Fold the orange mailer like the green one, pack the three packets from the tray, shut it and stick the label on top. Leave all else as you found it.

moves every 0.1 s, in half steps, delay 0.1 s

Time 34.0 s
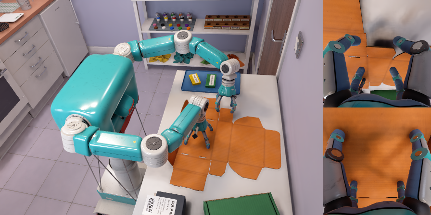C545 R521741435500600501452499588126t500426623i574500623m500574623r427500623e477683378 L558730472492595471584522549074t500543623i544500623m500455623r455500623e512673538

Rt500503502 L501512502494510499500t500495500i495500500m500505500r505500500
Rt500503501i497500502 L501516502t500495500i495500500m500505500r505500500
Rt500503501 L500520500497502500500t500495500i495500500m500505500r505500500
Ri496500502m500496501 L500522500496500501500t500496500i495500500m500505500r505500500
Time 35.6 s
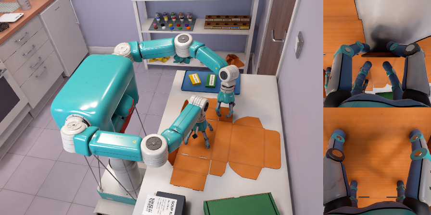C545 R521741435500600501452499588126t500427623i573500623m500573623r427500623e477683378 L556732464493597475587518546041t500531623i526500623m500476623r476500623e512674531

L497490490512500495500i496500500m500505500r505500500
L498494488512500495500i501500500m500505500r505500500
L498496488512500495500m500505500r505500500
Rm500494501 L498496488513500497500m500505500r505500500
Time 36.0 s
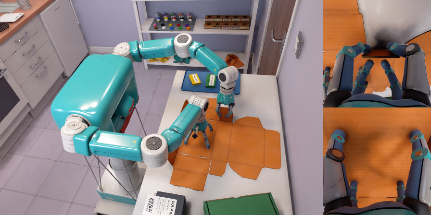C545 R521741435500600501452499588126t500427623i573500623m500573623r427500623e477683378 L555731462496599485587511547035t500531623i525500624m500482623r482500623e512671525

L497496487512500498500m500506500r505500500
Ri494500503 L497496487512500498500m500506500r505500500
L497496487512500495500m500506500r505500500
R497528500r503500502 L497496487512500495500m500506500r506500500
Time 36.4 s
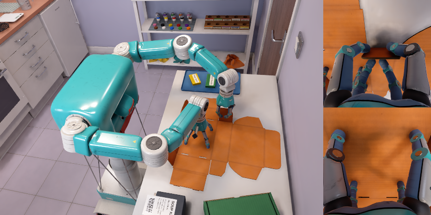C545 R521741435500600500452500588126t500427623i573500623m500573622r427500623e477683379 L555730459499600494588504548029t500531623i526500624m500489624r487500623e511669519

Ri493500503m500494503 L497498490512500495500m500506500r506500500
Rt500505501m500493503 L496498493506500492500m500506500r506500500
Ri493500502 L493496498501500489500m500506499r506500499
Rm500493503 L488496505495498478500t500497499i495500498m500505497r505500497e502468540
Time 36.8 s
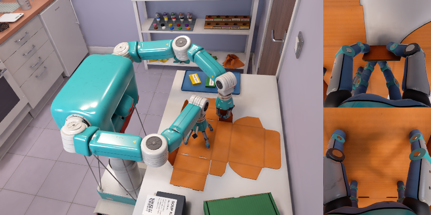C545 R521741435500600500452500588126t500427623i573500623m500573623r427500623e477683379 L554730458504600499588497548024t500531623i526500624m500493625r492500624e511667518

Rr504500501 L484496506491500471500t500490497i486500494m500514490r513500491
L477494506491500471500t500483494i477500489m500523483r522500484
Rm500493503 L474496506492500478500t500481492i473500485m500527478r527500478
L471498509494500487500t500488494i480500489m500525479r526500479
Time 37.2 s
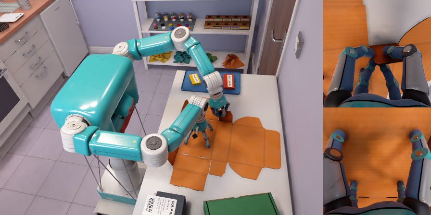C545 R521741435500600501452499588126t500427623i573500623m500573623r427500623e477683378 L550729459525597493585482549006t500517618i509500616m500497622r494500622e510659528

Ri492500503 L469502510t500494498i489500495m500524482r526500482
Rt500504502 L466508510t500503503i498500501m500518492r519500490
Rm500492503r504500502 L468514508t500506504i501500502m500513493r516500492
L472518510t500503502i496500499m500517489r521500488
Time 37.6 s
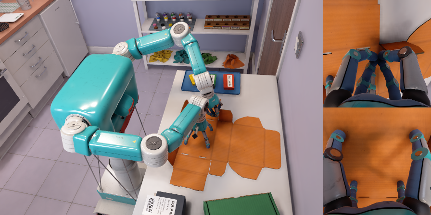C545 R521741435500600501452499588126t500427623i573500623m500573623r427500623e477683378 L542731461527596492585480549005t500515619i509500618m500497624r493500624e510658532

L475522511t500497499i492500496m500520485r524500485
L478526508t500504504i506500505m500500499r504500499
L487518503t500503504i505500505
Rt500505502 Lt500502504i504500505
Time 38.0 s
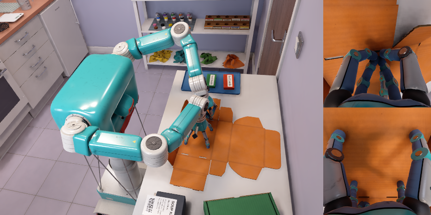C545 R521741435500600501452499588126t500427623i573500623m500573623r427500623e477683378 L538735462527596492585480549009t500518622i512500621m500495624r492500625e510659533

Lt500497501i499500502m500502499
R500498500500500500500i491500503 Lt500495500i496500500
Ri491500503 Lt500494500i495500500
R503502500i493500503 Lt500495500i495500500
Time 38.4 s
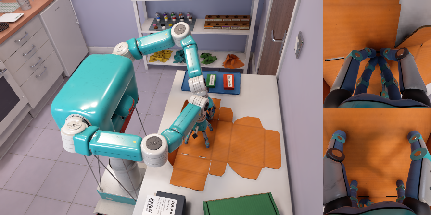C545 R522740435499600501452499588126t500430624i569500624m500569625r429500624e477683378 L538736462527596492585481549006t500514623i511500623m500495624r492500625e510659533

Rt500502501i497500502m500498501r501500500 Lt500495500i494500500
Rt500501501i499500502m500499501r500500499 Lt500495500i493500499
R500508500i499500500m500500501r499500499 L498502501t500495500
R497520500t500499500i499500500m500501500 L494512502t500495500r505500498
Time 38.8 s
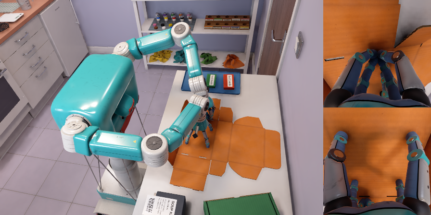C545 R522740435500600501452499588126t500430625i569500625m500570625r429500623e477683378 L538736462527596492585480549001t500509624i508500625m500494624r492500625e510659533

R496532501t500499499i500500499 L491520502t500494500
R496532501t500499499m500501499r499500500 L496520501t500495498i490500495m500508496r510500495
R494532499499500498500t500499499i501500500r498500500 L499518498t500495497i490500496
Rt500499499i501500500m500502499 Li491500496
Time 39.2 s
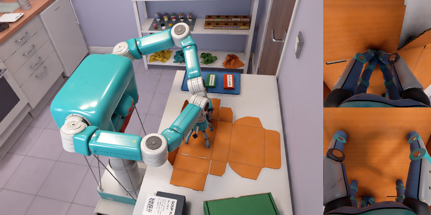C545 R522740435499600501452499588126t500429624i570500624m500570624r428500623e477683379 L537738463528596492585480549000t500507624i506500624m500494624r492500625e510660533

Ri502500500m500502499 Lr510500495
Rt500499499i502500499m500503498 Lm500507496
Ri503500499 Li492500496
Rt500498500 L500512497r509500495
Ri503500499m500504499 L500496497
Ri503500498 L503480497500500503500t500496497i493500496m500506496
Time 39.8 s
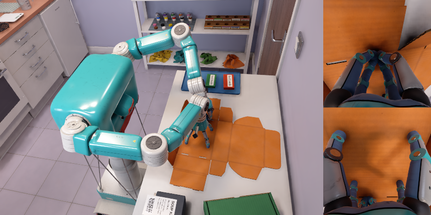C545 R522740436499600500452499588126t500428623i571500624m500572623r427500623e477683379 L537737463527596492585480549000t500507624i507500624m500494624r492500625e510660533

Ri504500498r499500499 L513466500499500508500t500498498i496500497m500503497r505500496
L521458503497502513500t500502499i501500498m500497499r500500498
Rm500502499 L527458504496502514500t500506500i507500499m500491500r494500499
L528462505497500515500t500505500i506500499m500493500r495500499
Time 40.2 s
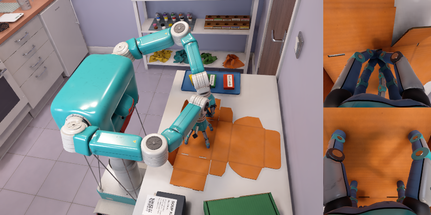C545 R522741436500600500452500588126t500427623i572500623m500573623r427500623e477683379 L540730463519598491587488549004t500509623i509500623m500491623r491500624e510658535

L529468507497500515500t500507500i508500500m500491500r493500499
Rm500502500 L533476509496502514500i505500500
Rt500499499i503500500 L537486513493502514500t500506500i506500500m500494500r494500500
Rr499500500 L541492515492500515500t500505500i505500500m500495500r494500500
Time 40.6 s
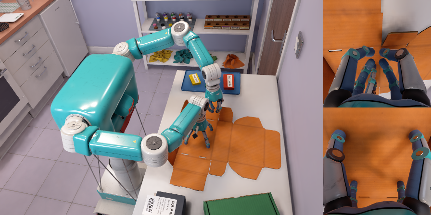C545 R522741436500600501452500588126t500427623i573500623m500573623r427500623e477683379 L547725465508599487588499548019t500516623i516500623m500483623r484500623e510660536

L544498518492500515500t500505500i505500500m500495500r494500500
L543502517489502515500t500505500i505500500m500495500r494500500
L540506516490502513500t500504500i505500500m500495500r495500500
Rm500501499 L533510514491500511500t500505500i505500500m500495500r495500500
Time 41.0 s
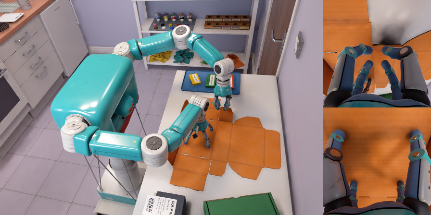C545 R522741436500600501452499588126t500427623i574500623m500573623r427500623e477683379 L556725469497598480588512547031t500522623i522500623m500478623r478500623e511666536

Ri501500499 L523518509491500508500t500504500i504500500r496500500
L515526503492500506500t500505500i505500500m500495500r495500500
Rt500500501 L506534498493500504500t500504500r496500500
L499532490494500502500t500500501i500500501m500500501r499500500
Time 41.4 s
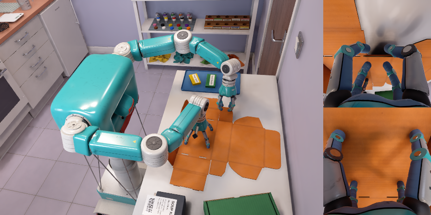C545 R522741436500600501452499588126t500427623i574500623m500573623r427500623e477683379 L559731470492596473587520546041t500527623i527500623m500473623r473500623e512672535

L494514477498500501500t500498500i499500500m500501500r501500500
Rm500500501r500500501 L489494459504500499500t500495500i496500500m500505500r504500500
Ri499500500 L489488462507500496500t500494498i492500497m500508497r508500498
L494490477507500496500t500486494i480500492m500520492r519500492
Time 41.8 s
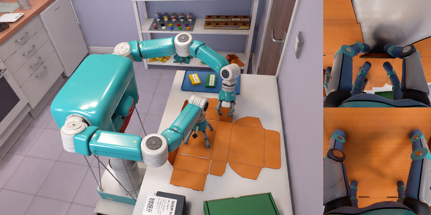C545 R521741436500600501452500588126t500427623i574500623m500573623r427500624e477683378 L557731463493597475587518546034t500524623i524500623m500476623r476500623e512672530

L497492487510500497500t500478488i469500482m500531482r531500482
Rm500499500r500500499 L498492488510500497500t500476485i467500477m500532477r532500477
Ri499500501 L498494488510500497500t500488493i481500488m500518489r518500489
L499496493510500497500t500491495i482500489r516500491
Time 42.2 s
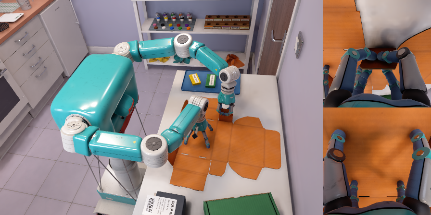C545 R521741436501600501452500588126t500427623i574500622m500574623r427500623e477683378 L556730461495598482587513547004t500509616i510500617m500492616r492500616e512670525

Ri498500501 L501496492510500497500t500488494i479500486m500520487r519500488
L501498492512500498500t500486491i476500481m500523482r522500483
Rt500501499i498500501 L498500491512500498500t500483487i473500476m500526477r525500478
L498500491510500497500
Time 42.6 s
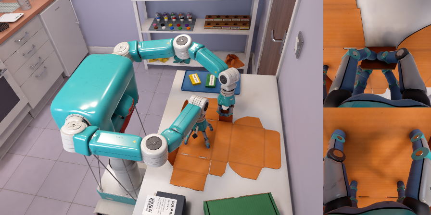C545 R521741436500600501452500588126t500427623i574500622m500574623r427500623e477683378 L556730459497599490588508548003t500509617i510500618m500492617r492500617e511669520

Rm500498501 L498500491510500497500
Ri497500502 L499500493510498497500t500484488
Rt500501501 L498500491510498497500i473500477
L498500491510500497500
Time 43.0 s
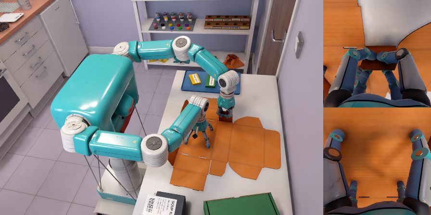C545 R521741436500600501452499588126t500427622i574500623m500574623r427500623e477683379 L555730458499600497588502548002t500508617i510500618m500492617r492500617e510668515

hold
Ri496500502r501500501
Rt500502501m500497502 L502500499
hold
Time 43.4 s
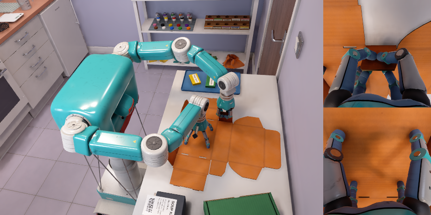C545 R521741436500600501452499588126t500427623i574500623m500573623r427500623e477683379 L555730457500600500588500548002t500508617i510500618m500492617r492500617e510668513

hold
Rt500502501 L488496505499498493500
Rm500497501 L474492509497498487500
L461492512494500487500
Ri495500501m500496501 L458496512495500488500
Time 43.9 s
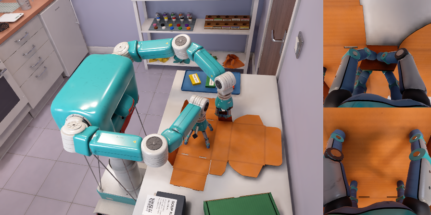C545 R521741436500600501451499587126t500427623i574500623m500574623r427500623e477683378 L552729458507600498587495548002t500508617i510500618m500492618r492500617e510663521

Rt500502501r501500500 L455502512498500491500
L452508511498500494500
Ri494500502 L452516511498500494500e496478527
Rm500495502r501500501 L454526510498502494500e497484521
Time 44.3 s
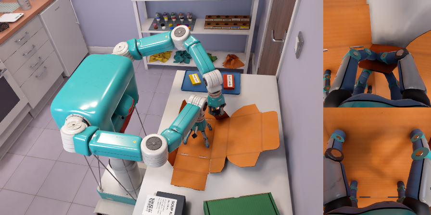C545 R521741436501600500450500587126t500427623i574500622m500574622r427500623e477683378 L546728460517598495586488549002t500508617i509500618m500492618r492500616e510658529

Ri493500503 L456534510498502494500e500498518
Rt500502501m500494502 L459542511499502496500
L465548508500502497500
Ri492500503 L472550507500502497500
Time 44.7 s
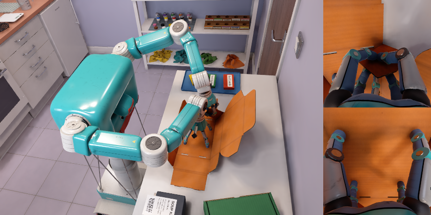C545 R521741436501600500450500587126t500427623i574500622m500574622r427500623e477683378 L539730462525597492585482549003t500508616i509500618m500492618r492500616e509656532

Rm500493503 L484546506
Rr502500500 L493538504
L498528501
Ri491500504m500492504
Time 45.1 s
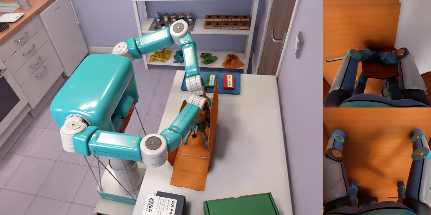C545 R521741436501600500451500587126t500427623i574500622m500574622r427500623e477684378 L536735463529595491584479549003t500508616i509500618m500491619r492500616e510657533

Rr502500501
hold
R503526497i490500503m500492503 Lt500487492i476500479m500525478r523500482
R502512499i490500503m500491503 Lt500492496i482500486m500518485r516500489
R502496499 Lt500496499i487500491m500513490r512500494
R503480497t500502501i491500503r503500501 Lt500498500i490500494m500510493r508500496
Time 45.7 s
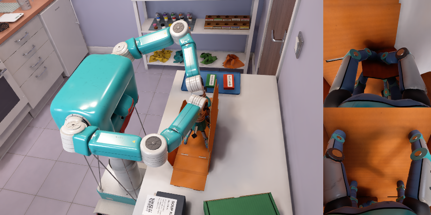C545 R520740436500600500452500587126t500428623i570500624m500571624r427500623e477683378 L536735463528595491585480549003t500508616i509500618m500491618r492500616e510657533

R502468493499500498500m500493502 L498530501t500500501i493500496m500507495r505500498
R492472478500498500500t500499500i503500499m500501499r500500499 L498534501t500501502i495500497m500505497r503500499
R479482460500498500500t500499499m500504498r501500500 L498536501t500502502i496500498m500504498r502500500
R475490451500498500500i507500497m500506497r499500499 L498534501i497500499m500502499r501500500
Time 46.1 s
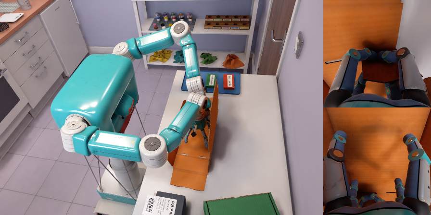C545 R519735431500600500451500587125t500428624i567500625m500567625r429500623e476681373 L536738463527596492585480549006t500510618i509500617m500491617r492500617e510658533

R474490447500496500500t500503499i502500498m500502498r502500500 L497528503i498500500m500501500r500500501
R474494425t500503501i497500501m500497501r506500502e469492429 L497526503i500500501m500500501
R478500401t500503500i498500500m500498500r503500500e459494420 L497530503t500501501
R478506393t500503501i497500501m500496501r503500501e451498416
